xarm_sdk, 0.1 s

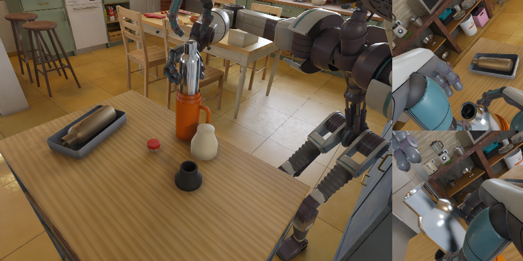R 613 -194 246, 11 90 -42, 99 -12 0, 61, tips 21 16 153, 30 97 155, 5 98 154. L 613 -186 399, -1 1 -100, -100 -1 1, 58, tips 21 -19 153, 34 -97 155, 9 -97 154. Base. Camera 922 501 581, -36 -72 -60, -91 41 5
right.set_servo_cartesian([613.0, -193.6, 245.9, -179.7, -65.1, 82.8])
right.set_gripper_position(433)
right.move_thumb(21.3, 16.5, 153.4)
right.move_index(30.1, 97.0, 154.5)
right.move_middle(5.4, 97.9, 154.4)
left.set_servo_cartesian([612.8, -186.5, 399.5, 179.6, 0.3, -89.6])
left.set_gripper_position(415)
left.move_thumb(21.2, -18.9, 153.3)
left.move_index(34.1, -97.4, 154.6)
left.move_middle(8.8, -97.3, 154.3)
base.move(0.0, 0.0, 0.0)

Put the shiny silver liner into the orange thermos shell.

right.set_servo_cartesian([612.8, -193.2, 246.5, -179.7, -65.0, 82.9])
right.set_gripper_position(328)
right.move_thumb(23.9, 53.5, 145.3)
right.move_index(29.8, 72.5, 149.6)
right.move_middle(7.4, 83.9, 151.4)
left.set_servo_cartesian([612.4, -185.4, 399.9, 179.9, 0.1, -89.6])
left.move_thumb(21.2, -18.7, 153.3)
left.move_index(34.1, -97.6, 154.6)
left.move_middle(8.8, -97.8, 154.2)
base.move(0.0, 0.2, 0.0)
